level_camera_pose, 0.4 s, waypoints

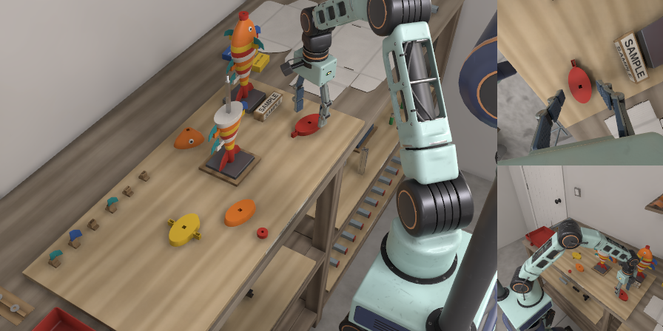R 163 1054 1277, 0 100 0, -67 0 74, 75. Base. Camera 1121, 0 70 71, 100 0 0
R541764569500600500433500574075 B500500500

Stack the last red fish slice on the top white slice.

R541771569
